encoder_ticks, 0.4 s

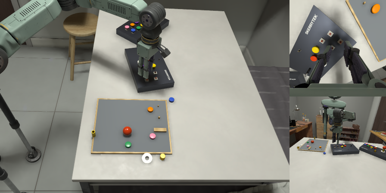R joints -46 107 88 84 73 93 4, 790 25 83, 0 0 -100, -68 -74 0, 34. Torso joints 574. Camera 649 -707 789, 13 64 -76, 99 -11 7
1524,3264,3053,3004,2880,3111,2092,34,574

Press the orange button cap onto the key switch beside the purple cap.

1642,3260,3082,2996,2882,3087,1940,34,574
